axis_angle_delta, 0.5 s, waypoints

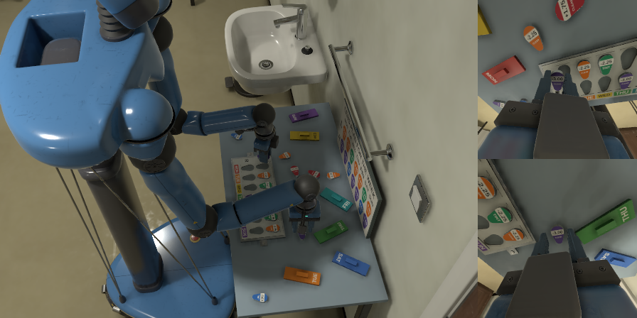R 475 -162 36, 0 0 -100, 100 -10 0, 40. L 395 135 52, 3 4 -100, -46 -89 -5, 26. Base. Camera 243 -974 1440, 3 62 -78, 99 -10 -4

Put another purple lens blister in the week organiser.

left position: -6.0 -1.3 -1.6; rotation: 0.00 0.03 1.00 15.1; gripper: 2.2
base: 0.0 0.0 0.0
